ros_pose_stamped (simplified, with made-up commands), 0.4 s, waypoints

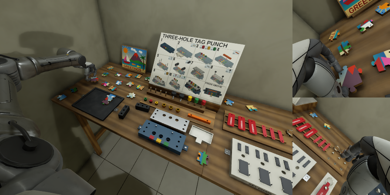R 479 -427 1049, 0 0 -100, 99 14 0, 104, tips 9 -10 133, 25 112 135, 7 113 135, -11 113 131. L 633 728 877, 0 0 -100, -99 -17 0, 20, tips 15 -24 122, 17 -74 124, 7 -47 72, -11 -45 64. Base. Head 28 42. Camera 128 40 1384, 66 35 -67, 47 -88 0
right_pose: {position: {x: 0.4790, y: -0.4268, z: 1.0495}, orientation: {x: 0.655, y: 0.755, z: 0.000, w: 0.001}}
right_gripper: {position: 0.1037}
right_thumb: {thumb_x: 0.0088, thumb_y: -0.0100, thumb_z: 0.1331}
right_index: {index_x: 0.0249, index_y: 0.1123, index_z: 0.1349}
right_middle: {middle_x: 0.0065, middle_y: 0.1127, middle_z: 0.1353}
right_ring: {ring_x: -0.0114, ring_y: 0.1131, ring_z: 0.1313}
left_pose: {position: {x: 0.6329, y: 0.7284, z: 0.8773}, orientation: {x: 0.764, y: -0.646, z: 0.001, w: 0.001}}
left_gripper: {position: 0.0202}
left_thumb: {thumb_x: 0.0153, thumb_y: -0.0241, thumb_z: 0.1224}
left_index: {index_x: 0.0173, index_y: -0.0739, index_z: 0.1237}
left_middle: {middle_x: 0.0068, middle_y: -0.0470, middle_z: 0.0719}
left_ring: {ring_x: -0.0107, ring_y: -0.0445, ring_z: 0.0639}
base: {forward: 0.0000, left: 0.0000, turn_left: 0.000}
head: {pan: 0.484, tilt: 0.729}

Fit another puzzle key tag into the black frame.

right_pose: {position: {x: 0.4791, y: -0.4273, z: 1.0492}, orientation: {x: 0.655, y: 0.756, z: 0.001, w: 0.002}}
left_pose: {position: {x: 0.6313, y: 0.7256, z: 0.8772}, orientation: {x: 0.762, y: -0.648, z: 0.000, w: 0.003}}
left_gripper: {position: 0.0055}
left_thumb: {thumb_x: 0.0158, thumb_y: -0.0346, thumb_z: 0.1198}
left_index: {index_x: 0.0190, index_y: -0.0634, index_z: 0.1202}
left_middle: {middle_x: 0.0068, middle_y: -0.0483, middle_z: 0.0685}
left_ring: {ring_x: -0.0107, ring_y: -0.0463, ring_z: 0.0604}
base: {forward: 0.0000, left: 0.0002, turn_left: 0.000}
head: {pan: 0.481, tilt: 0.730}
